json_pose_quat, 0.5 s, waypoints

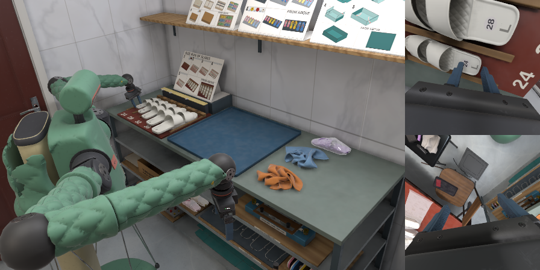R 490 -553 276, 0 0 -100, 0 100 0, 110. L 288 1041 50, 20 11 -97, -85 -48 -23, 41. Base. Camera 297 -1325 1043, 17 86 -49, 97 -23 -8
{"right": {"position": [0.490, -0.553, 0.276], "rotation": [0.001, 0.000, -1.000, -0.001], "gripper": 0.110}, "left": {"position": [0.288, 1.041, 0.050], "rotation": [0.099, -0.858, 0.502, -0.058], "gripper": 0.041}, "base": [0.000, 0.000, 0.000]}

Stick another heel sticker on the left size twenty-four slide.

{"right": {"position": [0.491, -0.552, 0.275]}, "left": {"position": [0.288, 1.041, 0.028], "rotation": [0.102, -0.857, 0.502, -0.059]}}
